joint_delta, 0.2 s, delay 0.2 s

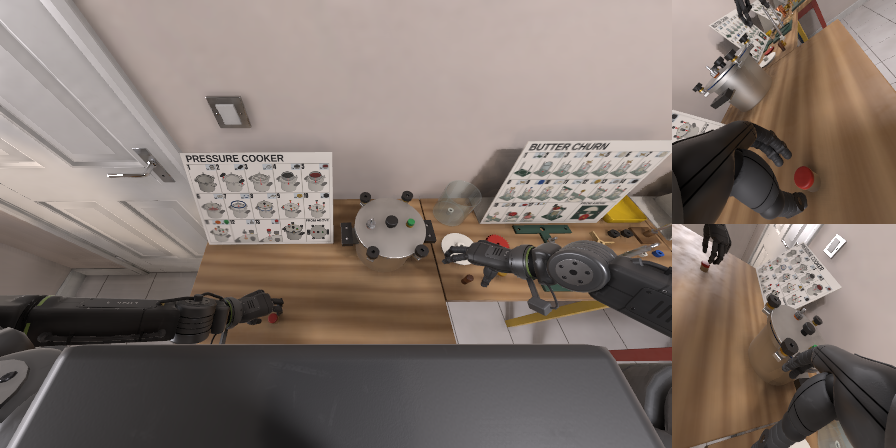R joints 89 104 -122 133 84 -32 -27, 308 -308 174, 0 0 -100, 66 75 0, 81, tips 12 -8 104, 20 86 105, 5 86 106, -9 33 56, -18 32 50. L joints 55 73 -123 134 -4 -26 49, 229 178 56, -1 0 -100, -50 86 0, 39, tips 13 -14 105, 20 -65 106, 5 -65 105, -8 -34 55, -18 -33 50. Torso joints 879. Base. Head 0 58. Camera 121 -1 685, 53 0 -85, 0 -100 0

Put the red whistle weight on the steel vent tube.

R499501500497504501494500t500500500m500500500r500500500l500500500 L499497501499499498502501t500500500i500501500m500501500r500500500l500500499 B500500500
